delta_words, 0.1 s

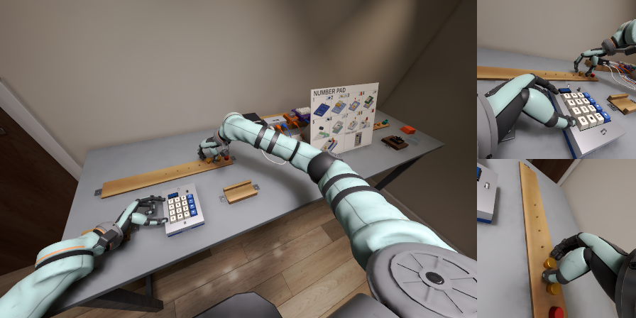R -82 458 450, 0 100 0, -93 0 37, 32, tips 13 17 105, 20 62 106, 5 62 105. L -189 454 226, 80 50 34, 39 0 -92, 38, tips 16 -5 105, 15 -73 106, 6 -37 61. Base. Camera 490, 6 70 71, 100 -8 0

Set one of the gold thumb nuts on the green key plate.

R left 1 down 2 close 1t500500500i500500500m500500500 L right 1 down 4 away 1 tipnear 1 close 1t497500500i497500500m500500500 B500500500
